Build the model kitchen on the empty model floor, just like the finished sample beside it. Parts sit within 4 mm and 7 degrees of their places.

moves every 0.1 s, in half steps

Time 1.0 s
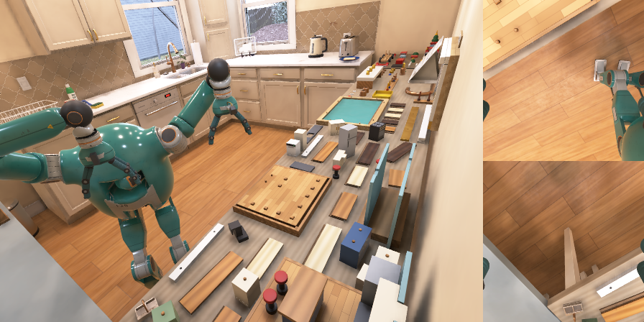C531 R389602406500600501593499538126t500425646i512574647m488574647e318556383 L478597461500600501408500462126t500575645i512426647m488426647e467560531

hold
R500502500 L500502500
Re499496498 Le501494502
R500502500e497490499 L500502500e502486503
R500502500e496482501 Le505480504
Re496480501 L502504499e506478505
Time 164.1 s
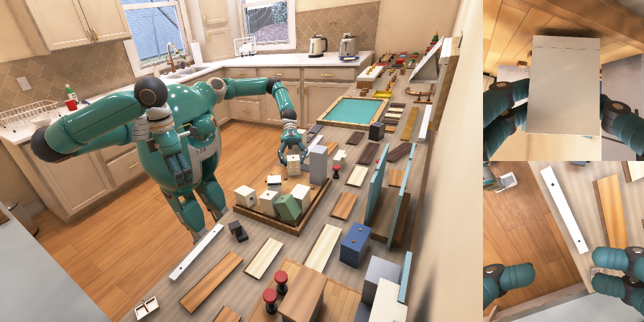C531 R447591388499600500556500417043t500469630i512530631m488530630e376556389 L536639470491550414600501490044t500531645i512469646m488469646e533591593

hold
hold
hold
L497504499499500498500
L497510499
L498512501499502498500
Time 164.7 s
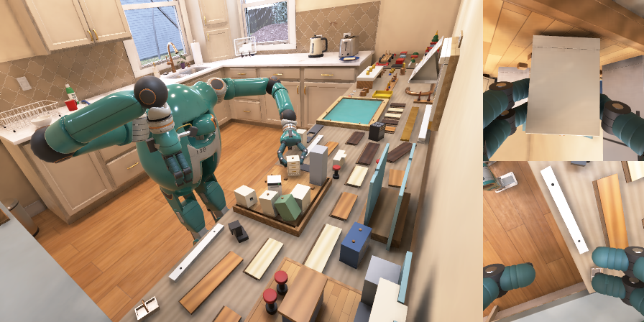C531 R447591388499600500556500417043t500469630i512530631m488530630e376556389 L536640470491549413600500490044t500531645i512469646m488469646e533592593

L500510500
L500510500
L500510500
L500498500
hold
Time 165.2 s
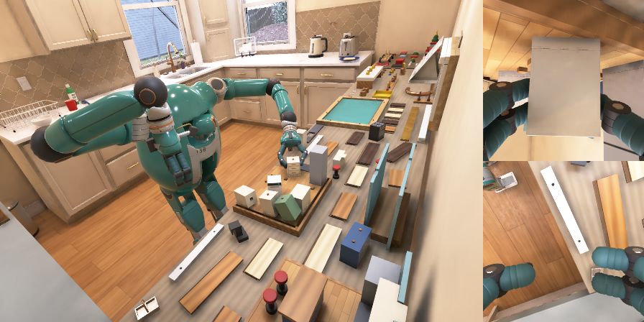C531 R447591388499600500556500417043t500469630i512530631m488530630e376556389 L536641470491549413599500489044t500531645i512470646m488470646e533593593

L500500500
hold
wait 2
Lt500491498i500507499m500507499
Lt500499500i500501500m500501500
Lt500501500i500499500m500499500
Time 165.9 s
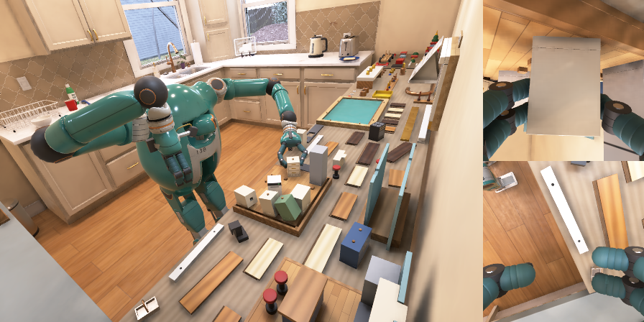C531 R447591388499600500556500417043t500469630i512530631m488530630e376556389 L536641470491549413599500489046t500532645i512469647m488469646e533593593

Lt500502500i500497500m500497500
Lt500503500i500496500m500496500
Lt500507500i500493500m500493500
Lt500508500i500492500m500492500
hold
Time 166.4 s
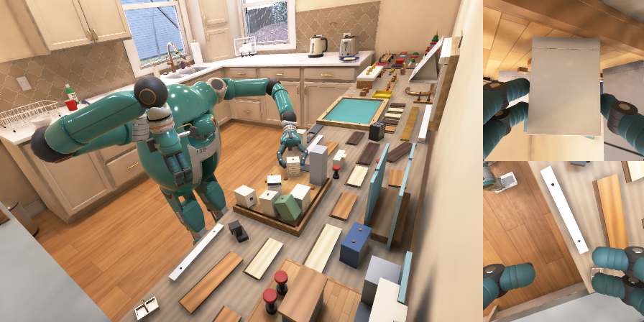C531 R447591388499600500556500417043t500469630i512530631m488530630e376556389 L536641470491549413599500489059t500539645i512463647m488463647e533593593

hold
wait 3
Rt500499501i500501501m500501502
Rt500491509i500510508m500510509
Rt500476516i500526515m500526516
Rt500462515i500538515m500538515
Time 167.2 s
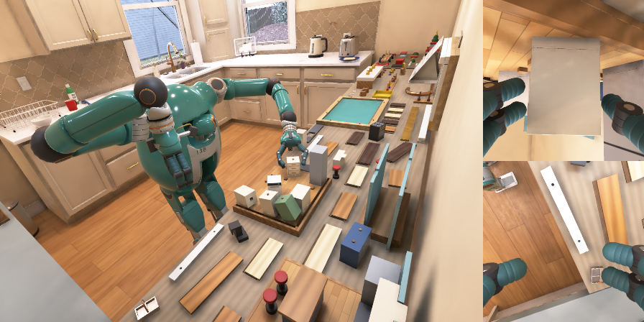C531 R447591388499600500556500417074t500455642i512546643m488546643e376556389 L536641470491549413599499489065t500542645i512459647m488459646e533593593

Rt500464508i500534508m500534508
Rm500520501
Rt500491498i500508499m500508499
Rt500498499
hold
R503504505499504498500t500507500i500493500m500492500 L501498504
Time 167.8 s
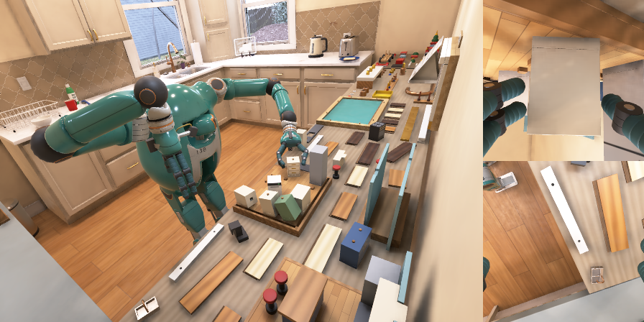C531 R447591388499600500556500417126t500425646i512574647m488574647e376556389 L536641470491549413599499489065t500542645i512459647m488459646e533593593

R507512514498510497500t500512500i500488500m500488500 L504494512
R516524530494524495500i500489500m500489500 L506488523
R530540550490540490500t500509499i500490499m500490499 L505482533
R539554568487554485500t500507500i500489500m500489500 L504480538
R547562579488562479500t500506500i500489500m500489500 L503480537
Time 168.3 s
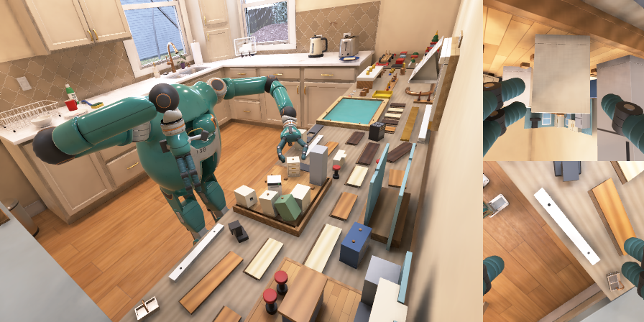C531 R453600398506599491529490405101t500440646i512558647m488558647e378557389 L537637477491549413599499489065t500542645i512459647m488459646e530590599

R552568586489568476500t500506500i500488500m500488500 L503480532
R549568585491568472500t500506500i500489500m500488500 L501478519501500502500
R548568584492566471500t500507500i500490500m500490500e587522496 L500474507
R548568584496566469500t500508500i500495500m500495500 L503454508504500499500
R552568586496566466500t500508500i500496500m500497500 L505434518510500500500
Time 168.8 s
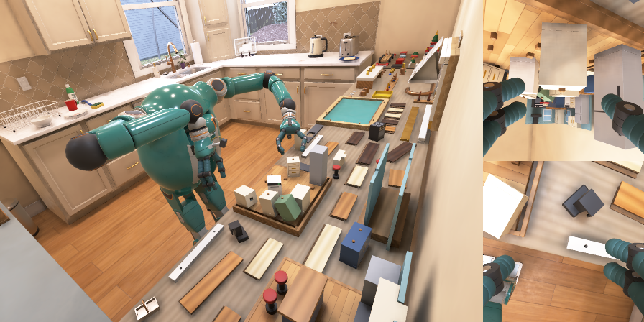C531 R468618421520594474465482408077t500449646i512543647m488543647e400564387 L537629482491550414599500490065t500542645i512459647m488459646e528584604

R548564581498564465500t500509500 L509418530519500499500
R545562576499558464500t500502500i500495500m500495500 L512406545528500498500
R535550561500546468500t500499500i500499500m500499500e595546536 L513400554532500497500
R523534540502532479500t500501500i500498500m500498500e565518531 L515400560535500498500
R513518523501518487500t500510499i500494499m500494499e535498519 L514406563537502497500
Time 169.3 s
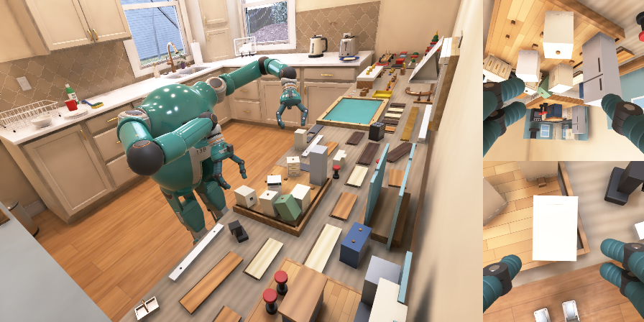C531 R478633439530587461424497435069t500454646i512540647m488540647e428576395 L541604495493571430600500490065t500542645i512459646m488459646e524566608

Rt500500499i500501500m500500499e515496507 L514420563538502498500
Rt500501500m500502500 L516438562538500498500
R499502498t500498500 L518468561538500498500
L516486559537500497500
L516498562538500496500
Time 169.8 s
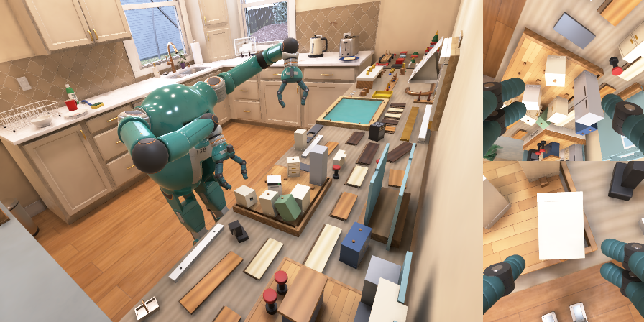C531 R479634440531586460422499437066t500458646i512540647m488540647e430575396 L545591513495591458599500490065t500542645i512459646m488459646e524559606

L516500562539500497500
L516500562539502497500
L515500560537502497500
L513500554532500497500
L511502541526500499500
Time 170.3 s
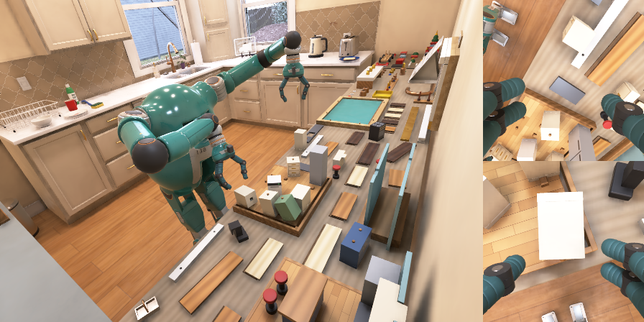C531 R479634440531586460422499437066t500458645i512540647m488541647e430575395 L550591530499600491599500490065t500542645i512459646m488459646e526557602

L506502527518500498500
L504500517511500498500
hold
hold
hold
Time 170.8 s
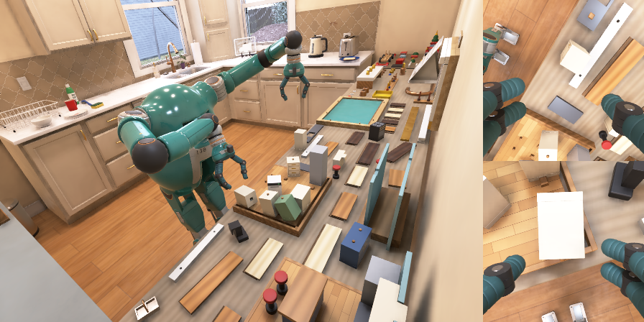C531 R479634440531586460422499437066t500458645i512540647m488541647e430575395 L551591535500600500599500489065t500542645i512459646m488459646e526557601

R505512494
R509524489
R511528488499502498500
R511526488t500504500i500497500m500496500
R512526489t500505500i500496500
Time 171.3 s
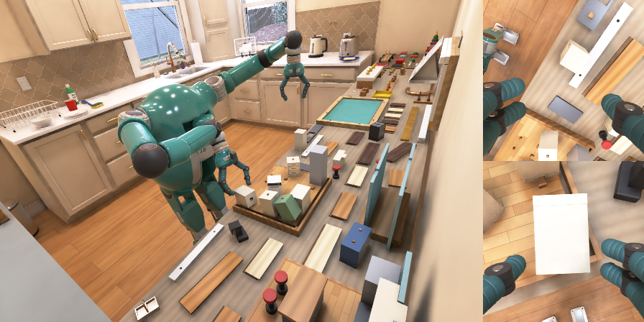C531 R482640437531586459422499438063t500459645i512540647m488539647e429579395 L551591535500600500599500489065t500542645i512459646m488459646e526557601

R511526488t500503500i500497500m500497500
R513526487499500498500t500506499i500495499m500495499
R509526489t500501500i500499500m500499500
R505516494
Rt500498500
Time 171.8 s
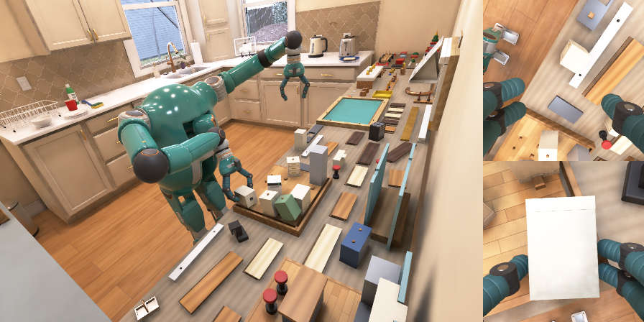C531 R484645435532585459422499438057t500463645i512537647m488537647e429582395 L551591535500600500599500489065t500542645i512459646m488459646e526557601

Ri500501500
R500500500t500504500i500496500m500496500
Ri500495500m500495500
Rt500505500m500495500
Rt500505500i500495500m500495500
Rt500505500i500495500m500495500
Rt500502500i500499500m500499500
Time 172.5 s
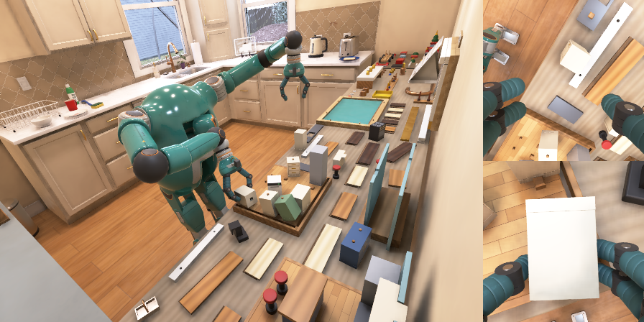C531 R484646435532585459422499438045t500469646i512531647m488531647e429582395 L551591535500600500599500489065t500542645i512459646m488459646e526557601

Rt500508499i500494499m500494499
Rt500516496i500488497m500488497
Rt500521493i500483495m500484495
Rt500519494i500485496m500485496
Ri500484496m500485496
Rt500517495i500485497m500485497
Rm500486497
R500496500t500516495i500486497
R500486500498498501500t500516496m500487497
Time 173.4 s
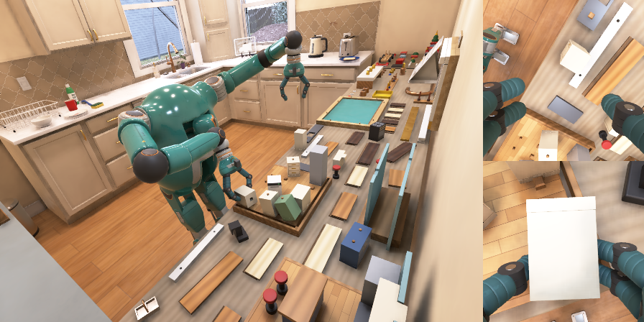C531 R484645435532586459422499438043t500470645i512530647m488530646e428582395 L551591535500600500599500489065t500542645i512459646m488459646e526557601

R500470500495496503500t500515496i500487497
R502452503486486512500
R503442505477472523500
R506454505467458537500e544420535
R507474507459446550500e559406554
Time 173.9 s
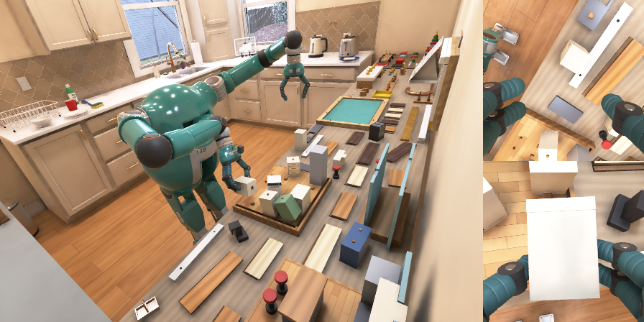C531 R485634435526583451438475425043t500470645i512530647m488530646e435570399 L551591535500600500599500489065t500542645i512459646m488459646e526557601

R507488507456440559500e565420567
R506500508458440566500e565434574
R507500507458440570500e561442582
R507500507459444572500e557452590
R507500507463446577500e551466589
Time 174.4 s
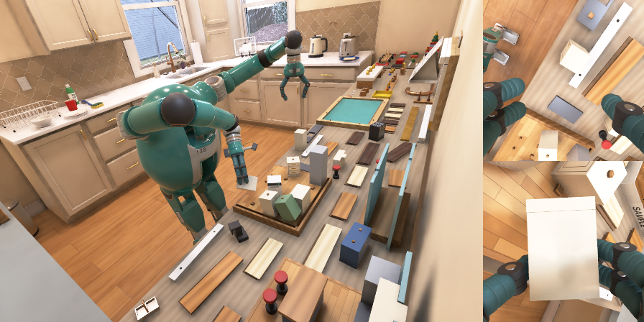C531 R486632437511570430514429431043t500470645i512530647m488530646e452552420 L551591535500600500599500489065t500542645i512459646m488459646e526557601

R507502507465448580500e547474589
R509502506469452582500e542486585
R507502507471456585500e537492589
R507502507474460586500e532506578
R507502507476464585500e528510580 L500500500
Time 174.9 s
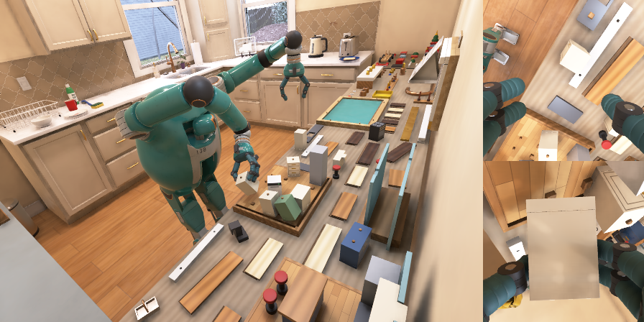C531 R488632438498550414586457472043t500470645i512530647m488530646e463549443 L551591535500600500599500489065t500542645i512459646m488459646e526557601

R506516505481472574500e525522568
R505526504486480558500e521536544
R502530503492488537500
R501526502498494518500
R500516500500498507500
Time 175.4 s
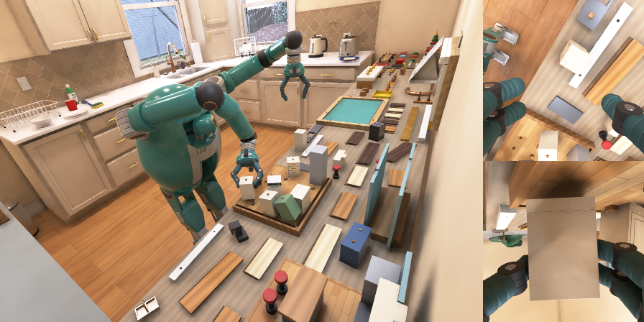C531 R489638439492537408600499491043t500470645i512530647m488530646e468557454 L551591535500600500599500489065t500542645i512459646m488459646e526557601

hold
hold
hold
R500502500
R498506501500498500500
R497510499
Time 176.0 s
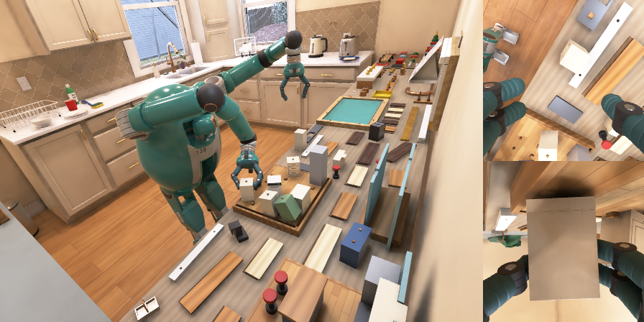C531 R489640439492537408600500491043t500470645i512530647m488530646e468558454 L551591535500600500599500489065t500542645i512459646m488459646e526557601

R497512499
R500510500
R501510502
R500500500
R500498500500500500500
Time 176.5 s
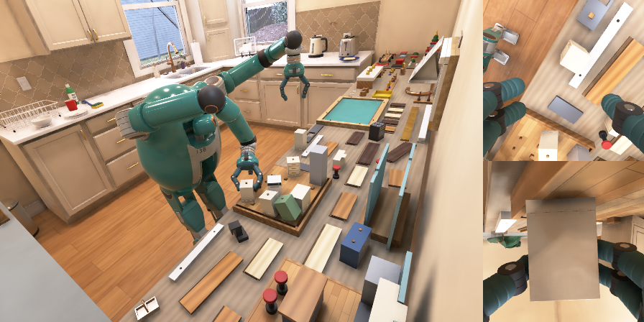C531 R488641439492537407600500491043t500470645i512530647m488530646e469559455 L551591535500600500599500489065t500542645i512459646m488459646e526557601

R500500500
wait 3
Rt500514497i500489498m500489498
Rt500506499i500495499m500495499
Rt500499500i500501500m500501500
Rt500498500i500502500m500502500
Rt500497500i500503500m500503500
Rt500497500i500504500m500504500
Rt500491500i500508500m500508500
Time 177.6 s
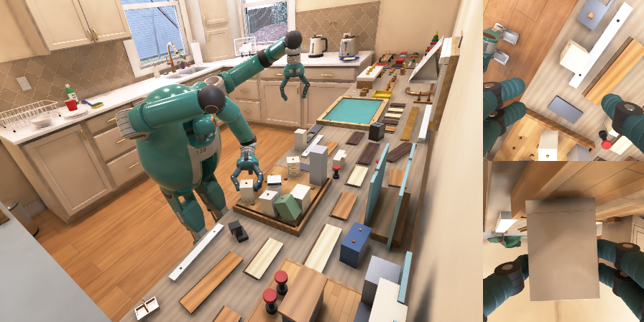C531 R488641439492537407600500491049t500467645i512533647m488533646e469559455 L551591535500600500599500489065t500542645i512459646m488459646e526557601

hold
Rt500494500
hold
hold
hold
R501496509
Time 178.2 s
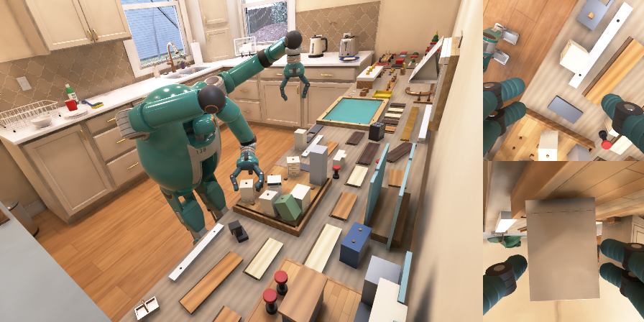C531 R488641439492537407600500491063t500459645i512540647m488540646e469559455 L551591535500600500599500489065t500542645i512459646m488459646e526557601

R502492520
R503488532
R502486538e501488536
R504484541e500482549
R504482541e499484542
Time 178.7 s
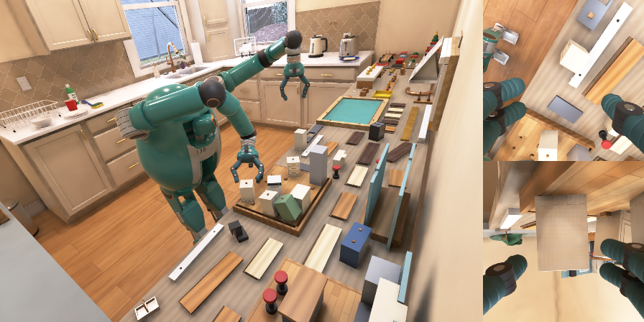C531 R489637448492537407600500492063t500459645i512540647m488540646e469557462 L551591535500600500599500489065t500542645i512459646m488459646e526557601

R503478525e498482521
R502468506501500497500e490466514
R504450499505504489500e480438509
R506440501511508478500e475428495
R511452502519514465500
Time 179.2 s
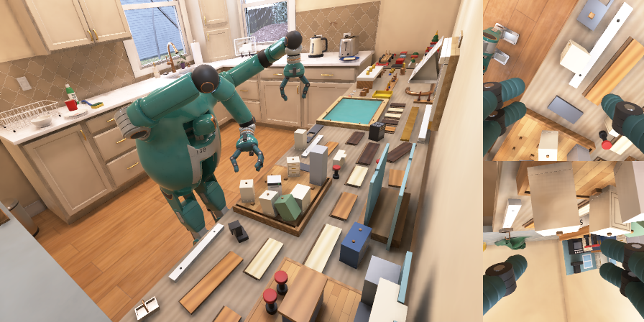C531 R491626451493543410599488487063t500459645i512540647m488540646e465545466 L551591535500600500599500489065t500542645i512459646m488459646e526557601

R517468500524520454500
R520482498529526446500
R520492498532530444500
R522496500534534447500e477480438
R522498500535538449500
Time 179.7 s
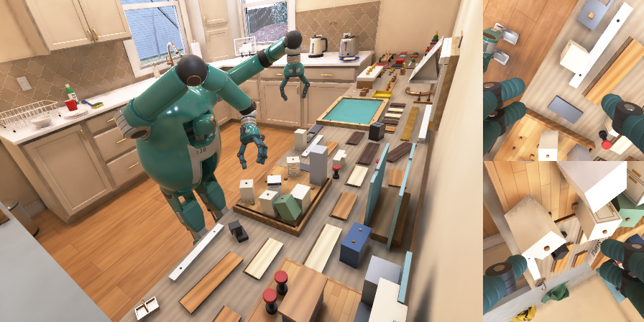C531 R496623451499569428574452453063t500459645i512540647m488540646e459535452 L551591535500600499599500489065t500542645i512459646m488459646e526557601

R520498498535540452500
R520500498534542455500
R522498500537544458500
R520498498538546460500
R520498498538550464500
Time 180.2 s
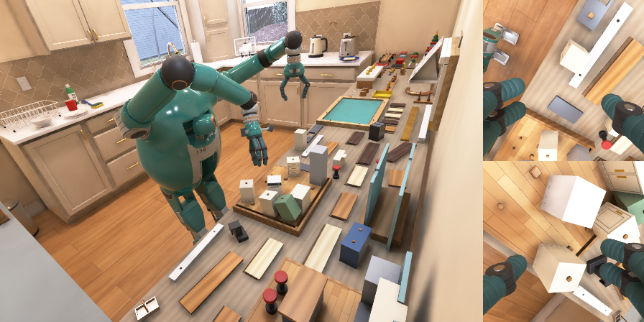C531 R502623451507589454525454415063t500459645i512540647m488540646e451532436 L551591535500600500599500489065t500542645i512459646m488459646e526557601

R520498498541552467500
R520498498540552470500
R520498498541552474500e472506452
R519500499537548479500e474506459
R516500499533542485500
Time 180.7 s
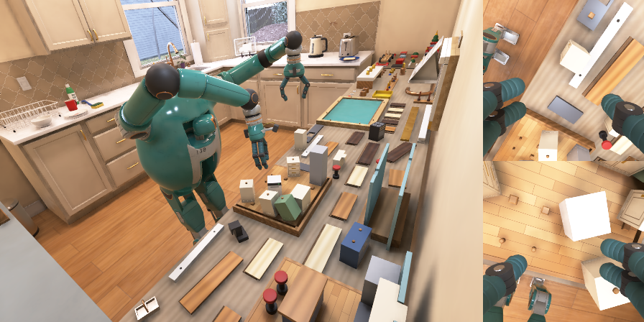C531 R508623452514598484472488405063t500459645i512540647m488540646e444534423 L551591535500600500599500489065t500542645i512459646m488459646e526557601

R512498499525528490500
R506500498514516495500
R503500501506508498500
hold
hold
hold
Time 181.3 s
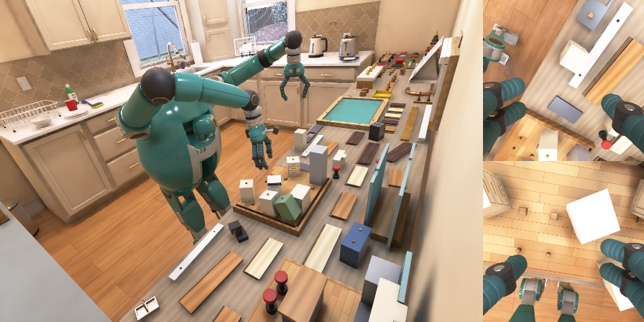C531 R509623452516598491461498408063t500459645i512540647m488540646e442536419 L551591535500600500599500489065t500542645i512459646m488459646e526557601

B501500499
B506500490
B514501473
B523502455
R505504494 B530502444
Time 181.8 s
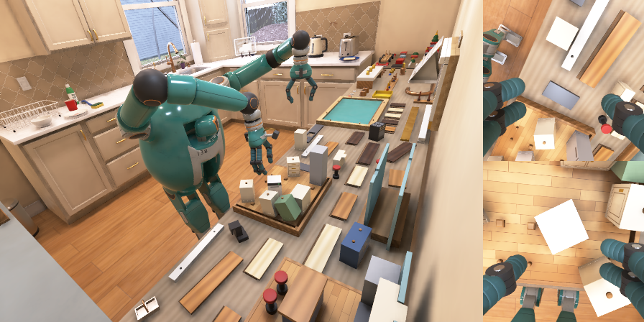C531 R508623440516598489452498412063t500459645i512540647m488540646e439535414 L558591518500600499598500480065t500542645i512459646m488459646e537557590

B533501440
B530501445
B524501456
B515501472
hold
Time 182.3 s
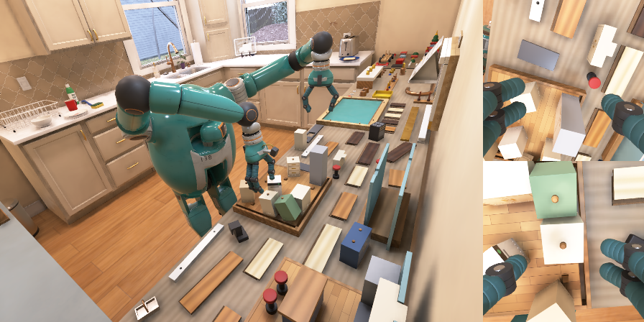C531 R505623418514598488439498421063t500459645i512540647m488540646e431536404 L567591487500600500593500464065t500542645i512459646m488459646e560557559

hold
hold
hold
hold
hold
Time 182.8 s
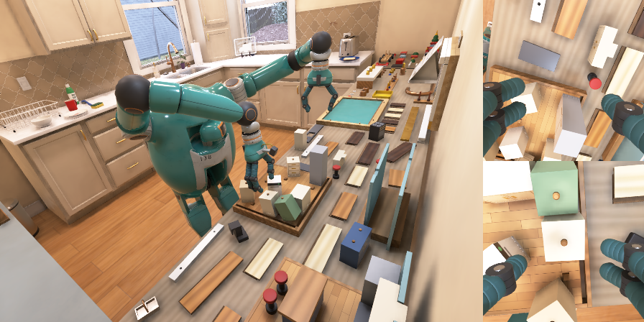C531 R505623418514598487439498421063t500459645i512540647m488540646e431536404 L567591488500600500593500464065t500542645i512459646m488459646e559557559

hold
hold
R502514499
R504530495
R505538494501500497500
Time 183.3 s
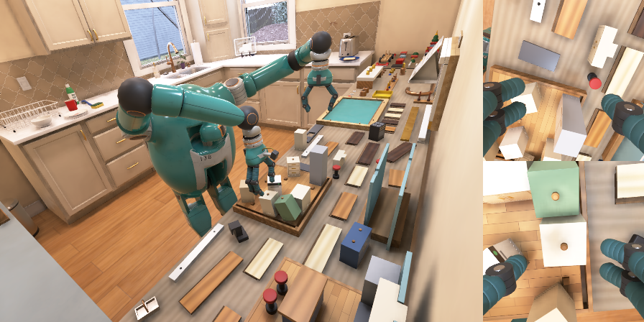C531 R505627418514598487439498421063t500459645i512540647m488540646e432537403 L567591488500600500593500464065t500542645i512459646m488459646e559557559

R505534494t500503500i500497500m500497500
R504534495t500504500
R507534495t500502500
R507534495t500505500i500496500m500496500
R505532494501498497500t500499500i500499500m500499500
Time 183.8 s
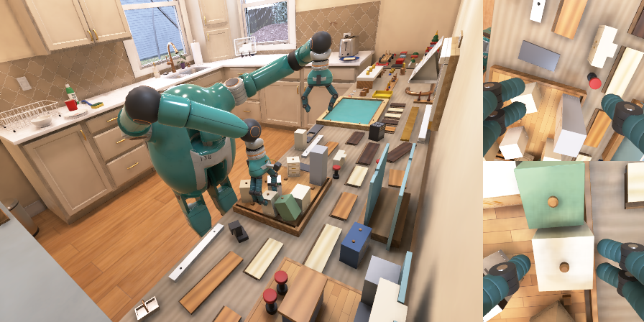C531 R507636416515598488439499421056t500463646i512536647m488536646e435543402 L567591488500600500593500464065t500542645i512459646m488459646e560557559

R502520496t500499500
Rt500498500i500501500m500501500
hold
Rt500504500i500496500m500496500
Rt500505500i500495500m500495500
Rt500505500i500495500
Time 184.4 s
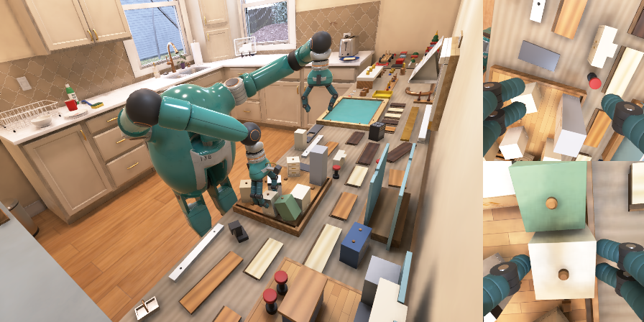C531 R507638416516598488439500420053t500464646i512534647m488534647e435544401 L567591488500600500593500464065t500542645i512459646m488459646e560557559

Rt500505500i500495500m500495500
Rt500505500i500495500m500495500
Rt500501500i500499500m500499500
Rt500508498i500494499m500494499
Rt500517495i500488497m500488497
Rt500521493i500484496m500484496
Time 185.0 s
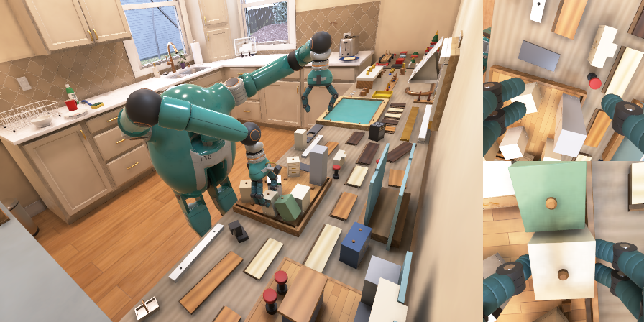C531 R507638416516598488439500420044t500469645i512530647m488530646e435544401 L567591488500600500593500464065t500542645i512459646m488459646e560557559

Rt500519494m500485496
Ri500484496m500484496
Rt500518495m500485496
Rt500517495i500485496
R500498500t500517496m500486497 Lt500499500i500501500m500501500
R500494500t500516496
R498486501i500486497 L499500498
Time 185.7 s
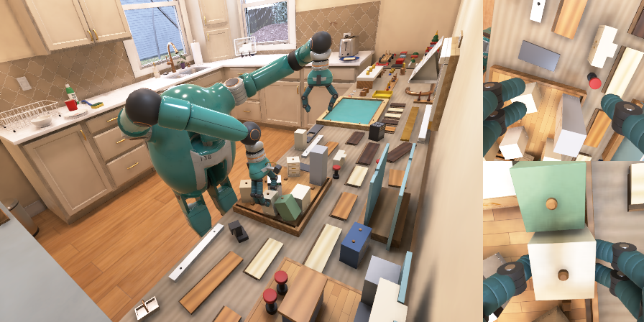C531 R507637416516598488439500420043t500470645i512529646m488529646e435544401 L567591488500600500593500464065t500541645i512460647m488460646e560557559

R492480503m500487497 L493500490499502498500
R487474502 L484500477498502497500
R477466499 L467500455495504493500
R469458494e467468498 L452502434492506488500
R474462487501500502500 L441502417491508487500
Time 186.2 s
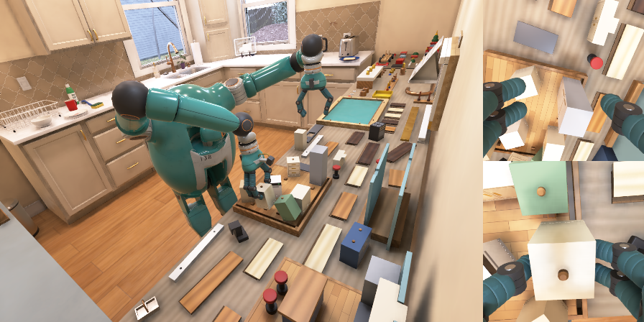C531 R502628416516598488439500420043t500470645i512529647m488529646e429538401 L558591476506600495592492461064t500541645i512460647m488460646e561558552

R478468479502500503500 L432506408491510484500
R470466463503500505500 L430516402490510482500
R457460445505498507500 L429530401490510482500
R444472429507498510500 L429546403491510484500e492512401
R434488419508498512500 L429558403489510484500e486516398
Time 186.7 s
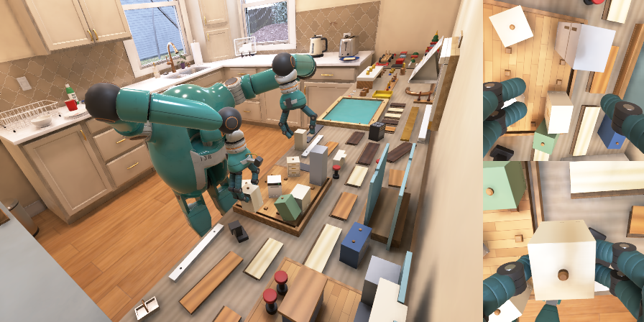C531 R490620402510599493440500420043t500470645i512529647m488529646e416536396 L539599450521597485585474454064t500541645i512460647m488460646e562560525

R433498413508498512500 L430568402490510482500e479526395
R433502413508498512500 L429574401490510482500e470532389
R440498423507498510500 L429570401490510482500
R448502439506498508500 L433570406492510481500
R466498458502498506500 L439560415491508484500
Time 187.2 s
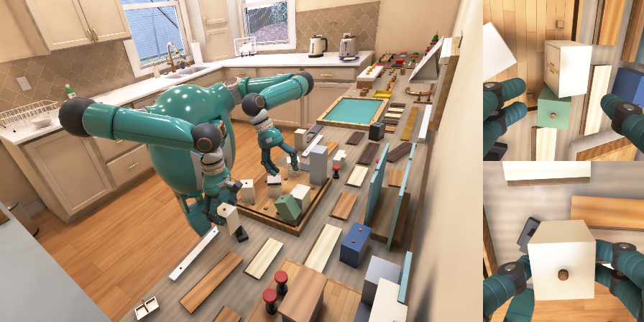C531 R473620382501600500442500419043t500470645i512529647m488529646e401541390 L520618423535590475575457449064t500541645i512460647m488460646e552568495

R480498475501500504500 L448548429494506487500
R492500488 L465534449496504491500
L480520470495504493500
L491510487
hold
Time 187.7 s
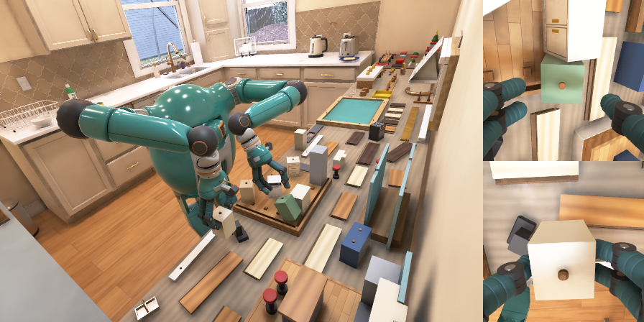C531 R472620379500600500442500419043t500470645i512529647m488529646e400542390 L513625413540587471570450449064t500541645i512460647m488460646e543572483

hold
hold
L505512497
L512524492501500502500
L512530489
L512528489499500503500t500497500i500503500m500503500
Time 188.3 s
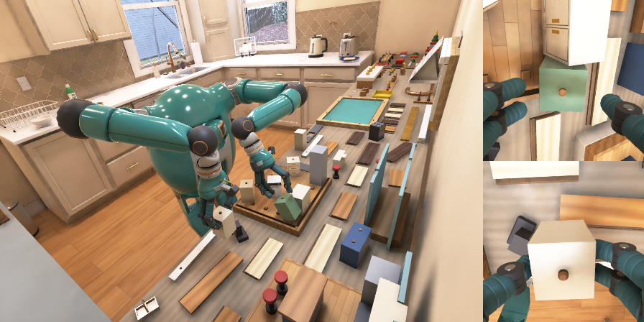C531 R472620379500600500442500419043t500470645i512529647m488529646e400542390 L515629411539587471570451448064t500541645i512460647m488460646e543575483

L513528491t500495500i500504500
L513530491t500497500i500503500
L512530489501498502500t500494500i500504500m500504500
L510526490t500501500i500501500m500501500
L507516495t500501500
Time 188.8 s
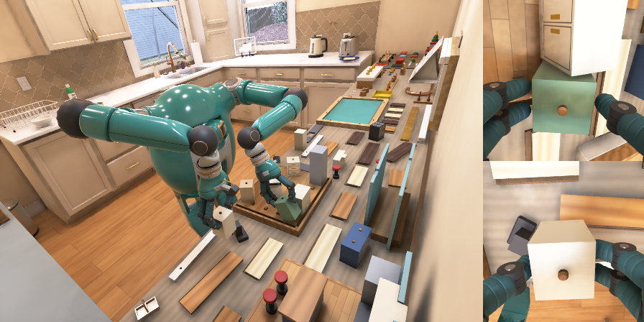C531 R472620379500600500442500419043t500470645i512529647m488529646e400542390 L518637409538588472572453449055t500536645i512464647m488464647e543579483

Li500499500m500499500
hold
L500500500t500496500i500504500m500504500
Lt500495500i500505500m500505500
Lt500495500
Lt500495500i500505500m500505500
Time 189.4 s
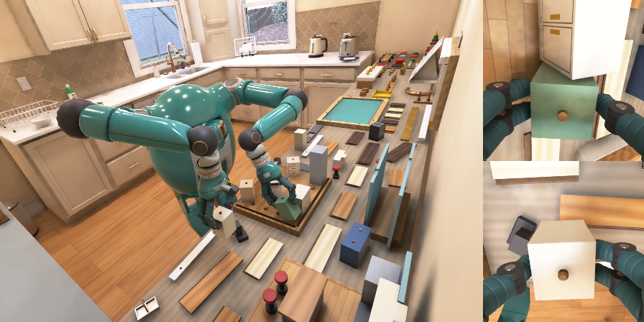C531 R472620379500600500442500419043t500470645i512529647m488529646e400542390 L518638408538588472572453449049t500534645i512467647m488467647e543580483

Lt500495500i500505500m500505500
Lt500498500i500501500m500501500
Lt500492498i500506499m500506499
Lt500483495i500512497m500512497
Lt500479493i500516496m500516496
